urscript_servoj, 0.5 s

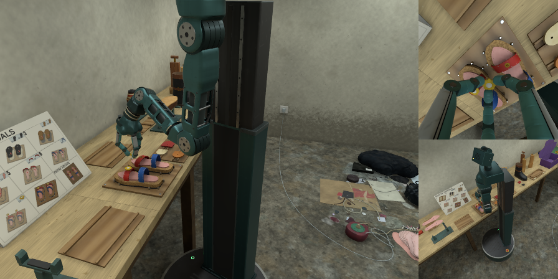R joints 95 0 119 28 -89 143, 101 -336 905, 1 0 -100, -64 77 -1, 20, tips 0 -17 152, 17 10 152, -16 9 152. Torso joints 742. Base. Camera 759 516 1465, -73 -52 -44, -58 81 0
servoj([1.6643, 0.0084, 2.0824, 0.4810, -1.5520, 2.4873])
rq_move(220)
set_thumb([0.000, -0.017, 0.152])
set_index([0.017, 0.010, 0.152])
set_middle([-0.016, 0.009, 0.152])
set_torso([0.742])
set_base([0.000, 0.000, 0.0000])

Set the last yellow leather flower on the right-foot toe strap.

servoj([1.8263, 0.0321, 1.9908, 0.5221, -1.5388, 2.3779])
rq_move(246)
set_thumb([0.000, -0.009, 0.148])
set_index([0.007, 0.004, 0.147])
set_middle([-0.007, 0.004, 0.147])
set_base([0.000, 0.000, 0.0001])
